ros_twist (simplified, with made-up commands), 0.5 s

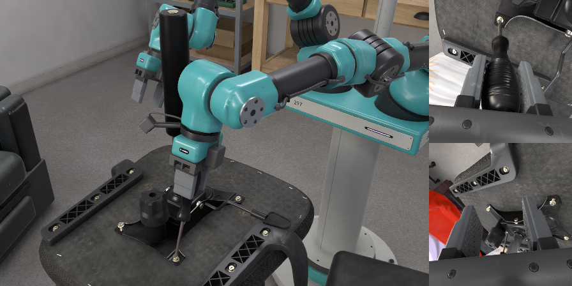R 713 -260 973, 48 -1 -88, -86 21 -47, 49. L 877 54 960, 23 -4 -97, -95 -24 -21, 34. Camera 1319 519 1450, -63 -57 -53, -67 74 0

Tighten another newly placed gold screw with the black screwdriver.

right_twist: {linear: {x: 0.000, y: 0.000, z: 0.000}, angular: {x: 0.00, y: 0.00, z: 0.00}}
right_gripper: {position: 0.049}
left_twist: {linear: {x: -0.002, y: -0.003, z: 0.000}, angular: {x: -0.44, y: 0.09, z: 1.84}}
left_gripper: {position: 0.000}
